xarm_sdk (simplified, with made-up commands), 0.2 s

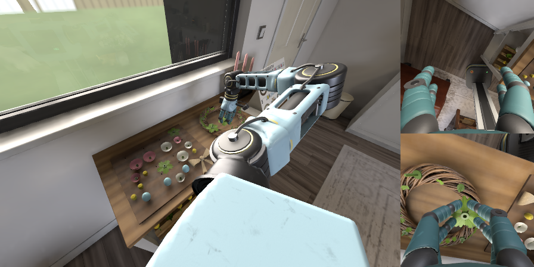R 176 -654 109, 1 1 -100, 17 99 1, 7, tips 19 -16 131, 19 7 131, -19 19 132, -19 -29 131. L 543 198 283, 0 0 -100, 0 -100 0, 112, tips 19 66 131, 19 -66 131, -19 -66 131, -19 66 131. Base. Head -67 45. Camera 84 -77 582, 27 -65 -71, -92 -39 0
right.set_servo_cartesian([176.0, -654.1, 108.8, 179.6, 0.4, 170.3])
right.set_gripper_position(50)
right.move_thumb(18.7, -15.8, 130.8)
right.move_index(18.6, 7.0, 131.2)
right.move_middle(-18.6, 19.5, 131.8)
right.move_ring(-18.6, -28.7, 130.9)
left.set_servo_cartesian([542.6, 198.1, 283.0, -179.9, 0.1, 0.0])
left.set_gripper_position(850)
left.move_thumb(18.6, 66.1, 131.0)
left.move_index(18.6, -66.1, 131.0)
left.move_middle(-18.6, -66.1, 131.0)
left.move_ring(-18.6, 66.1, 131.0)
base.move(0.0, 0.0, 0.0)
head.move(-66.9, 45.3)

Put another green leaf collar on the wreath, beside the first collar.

right.set_servo_cartesian([164.7, -662.9, 108.8, 179.8, -0.1, 170.4])
right.set_gripper_position(0)
right.move_thumb(18.7, -9.8, 128.9)
right.move_index(18.6, -3.0, 127.2)
right.move_middle(-18.6, 7.5, 127.8)
right.move_ring(-18.6, -18.7, 129.0)
left.set_servo_cartesian([542.8, 198.5, 282.9, -180.0, 0.0, 0.1])
base.move(0.0, -0.1, 0.0)
